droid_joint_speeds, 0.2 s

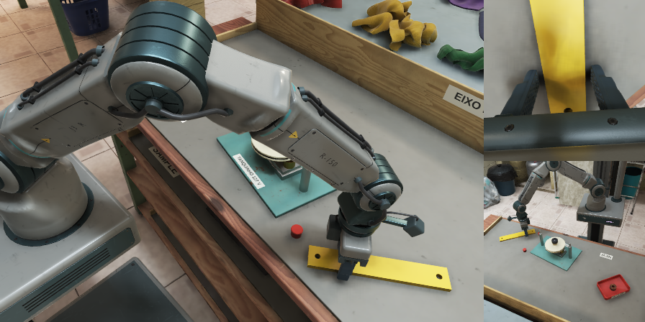R joints 67 50 22 88 -23 46 21, 418 -453 25, 1 0 -100, -83 -56 -1, 58. Torso joints 495. Base. Camera 15 -579 661, 50 51 -70, 71 -70 0

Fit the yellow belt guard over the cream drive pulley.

[0.00, 0.01, -0.01, 0.00, 0.00, -0.02, 0.00, 0.47, 0.000, 0.000, 0.000, 0.00]
